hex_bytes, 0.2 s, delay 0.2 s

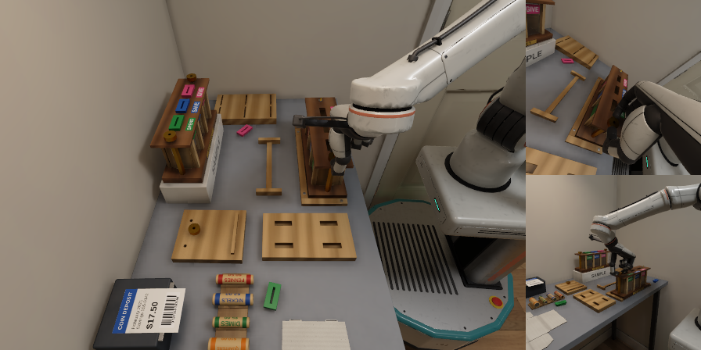R 158 489 493, 0 100 3, 15 -3 99, 10, tips 24 45 154, 25 88 155, 9 64 89, -14 60 80, -31 59 73. Base. Camera 620, -2 73 68, 100 3 0

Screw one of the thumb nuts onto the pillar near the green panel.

7FB7EA8028037CFCDFFFF800800800800800800800800800800800800800800800800800800
